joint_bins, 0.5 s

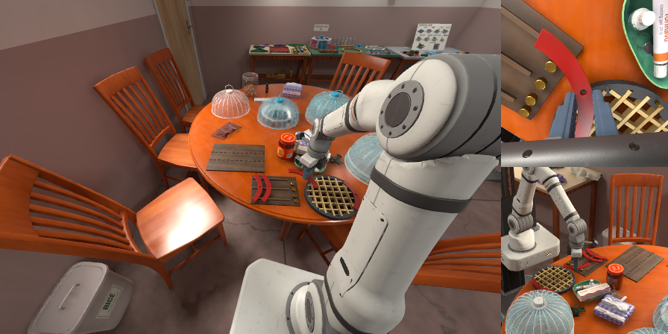R joints -8 15 117 0 49 -46, 497 62 68, -1 0 -100, 81 -59 -1, 18. Torso joints 325. Camera 1 171 597, 66 18 -73, 26 -96 0

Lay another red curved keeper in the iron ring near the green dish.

149 138 113 127 132 35 0 128
